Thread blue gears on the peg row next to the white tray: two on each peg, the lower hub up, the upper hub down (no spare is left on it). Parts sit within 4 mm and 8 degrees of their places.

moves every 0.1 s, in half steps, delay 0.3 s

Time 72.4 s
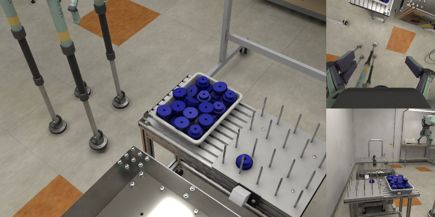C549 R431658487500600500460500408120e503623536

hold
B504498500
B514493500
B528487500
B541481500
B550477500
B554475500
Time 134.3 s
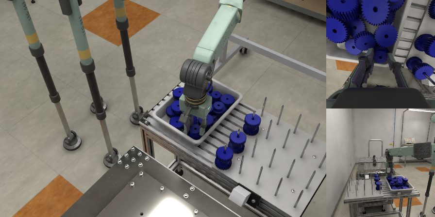C549 R509736435502600503587500450034e541660516

hold
hold
R500486500
R498470501
R497444499
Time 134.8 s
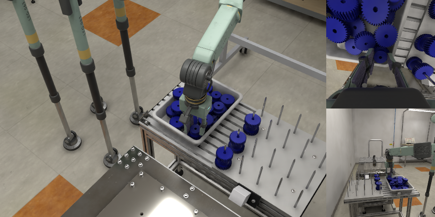C549 R509736435502600503587500450034e541660516

R502424499500498500500
R518416505500494500500e502466518
R538422513501490502500
R566444523499486503500
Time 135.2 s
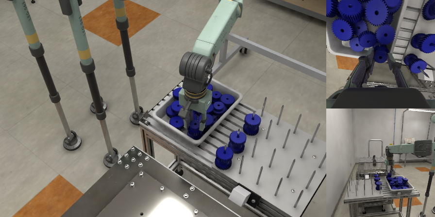C549 R509725435502600502587499450034e541654517

R586472532498482501500
R595492535500478500500
R600498537500476500500
R601502539498476501500
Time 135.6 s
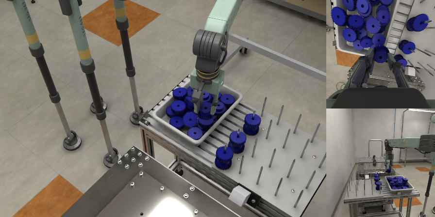C549 R521713440501600501591500459034e542650526

R601502539497476499500
R598502538499478498500
R598502536500478500500
R591502534498478501500
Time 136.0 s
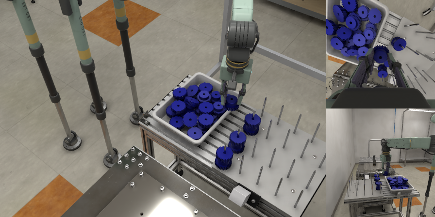C549 R542713448500600501597500476034e542650538

R581502531497480499500
R560500523499486498500
R538500515500492500500
R521500508
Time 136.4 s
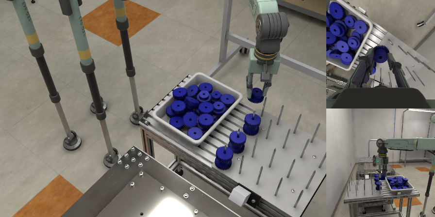C549 R561714455499600500600501491034e542651543

R509500503499498498500
R504500501
hold
hold
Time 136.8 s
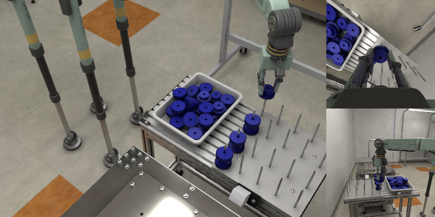C549 R567714457500600499600500495034e542651544

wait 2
R500508500
R500518500503500501500
R500524500
R500522500
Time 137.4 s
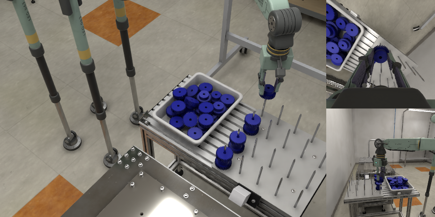C549 R567714457500600499600500496034e542652544

R498522501
R498526501
R500540500
R502556499
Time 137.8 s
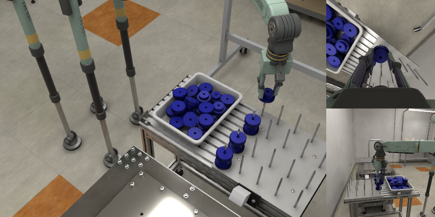C549 R567719457500600501600500496034e542654543

R500568500
R500570500
R500560500
R500546500
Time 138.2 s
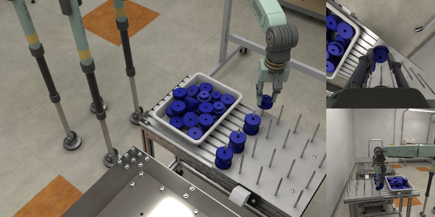C549 R567730457499600501600501496034e542659543

R500532500
R500520500
hold
hold
